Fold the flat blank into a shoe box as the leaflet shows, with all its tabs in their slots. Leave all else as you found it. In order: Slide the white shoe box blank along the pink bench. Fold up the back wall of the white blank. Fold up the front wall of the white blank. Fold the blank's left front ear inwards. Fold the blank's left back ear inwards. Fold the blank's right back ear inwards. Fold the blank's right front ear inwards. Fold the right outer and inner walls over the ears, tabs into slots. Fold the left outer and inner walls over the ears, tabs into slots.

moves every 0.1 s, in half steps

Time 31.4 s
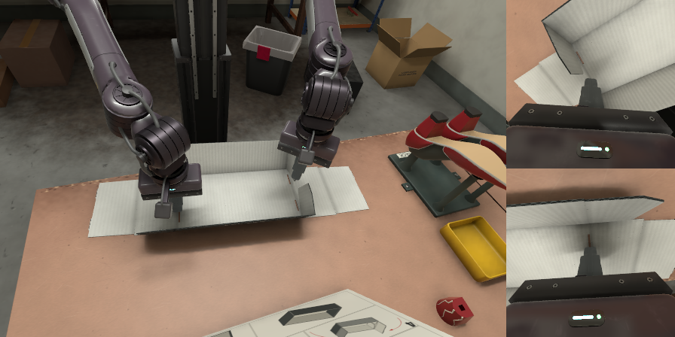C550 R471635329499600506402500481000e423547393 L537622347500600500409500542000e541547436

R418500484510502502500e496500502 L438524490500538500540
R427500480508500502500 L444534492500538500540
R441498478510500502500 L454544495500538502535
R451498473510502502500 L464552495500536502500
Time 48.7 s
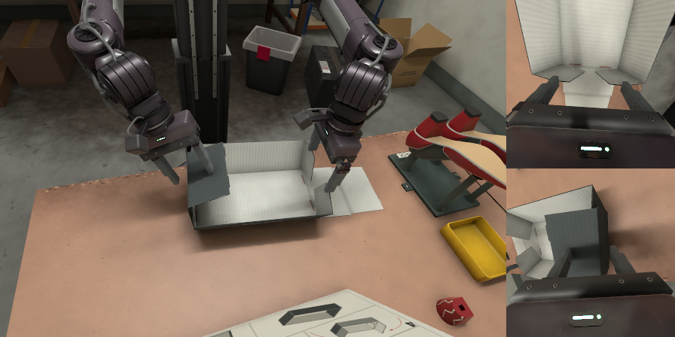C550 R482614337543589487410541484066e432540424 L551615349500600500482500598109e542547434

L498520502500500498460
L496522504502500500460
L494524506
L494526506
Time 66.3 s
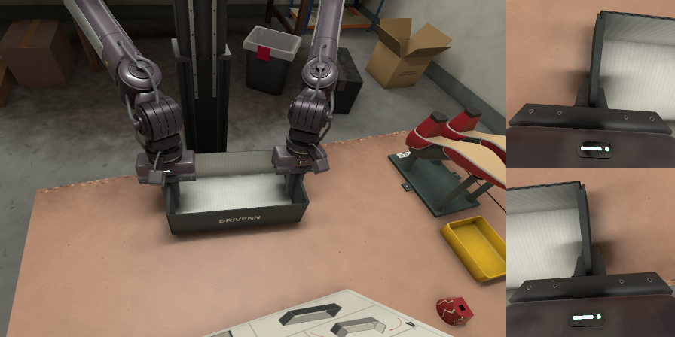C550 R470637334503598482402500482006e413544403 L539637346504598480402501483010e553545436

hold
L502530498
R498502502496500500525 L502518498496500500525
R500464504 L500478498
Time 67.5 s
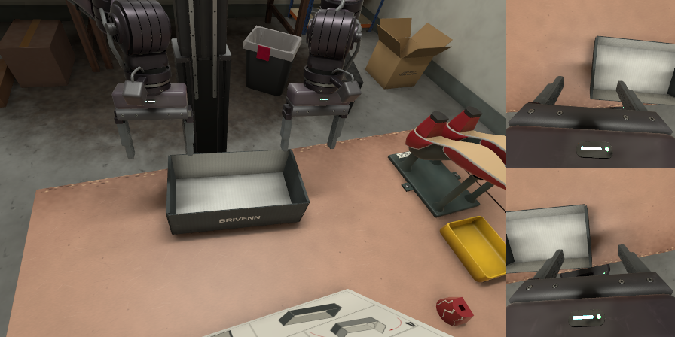C550 R467599339504597475402500483103e393535405 L541599352505597475402500482101e551540455

hold
R502500500498500500500
hold
hold
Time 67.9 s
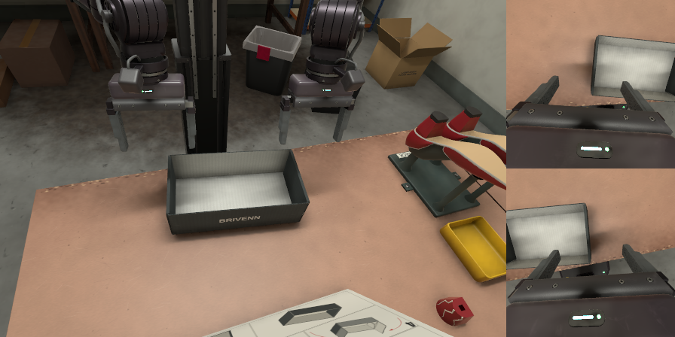C550 R467597340504597474402500482110e391534405 L541597352505597474402500482110e551539455

L498500504
R498500504
hold
hold
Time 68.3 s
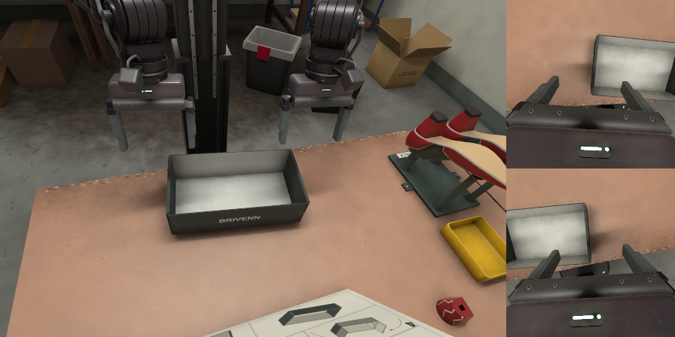C550 R466597340505597474402500482110e391534405 L541597353505597474402500482110e552539456

hold
hold
hold
R500498504
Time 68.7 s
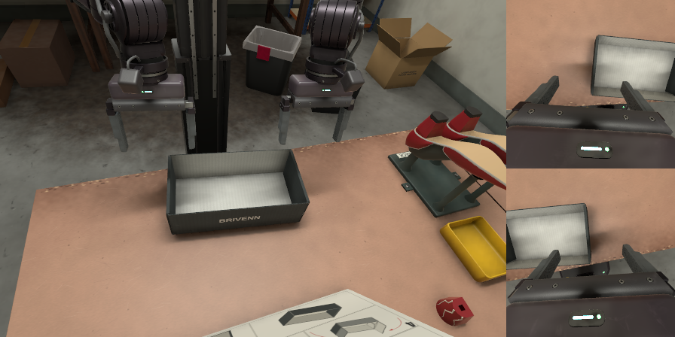C550 R467597340504597474402500482110e391534405 L541597352505597474402500482110e551539456

hold
hold
hold
hold
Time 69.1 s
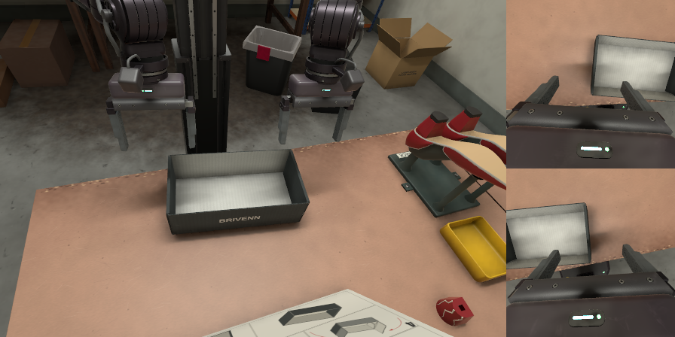C550 R467597340505597474402500482110e391534404 L541597353505597474402500482110e551539456

hold
hold
hold
hold
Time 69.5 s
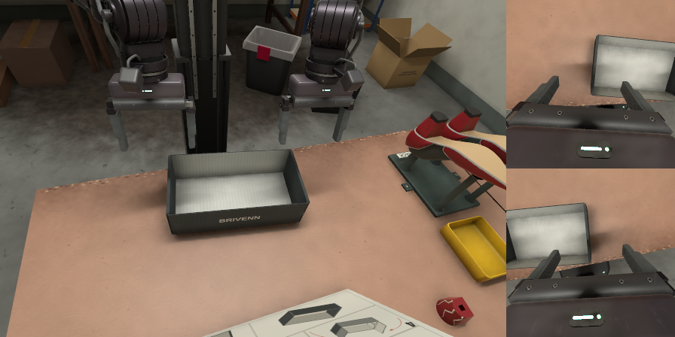C550 R467597340505597474402500482110e391534404 L541597353505597474402500482110e551539456

done
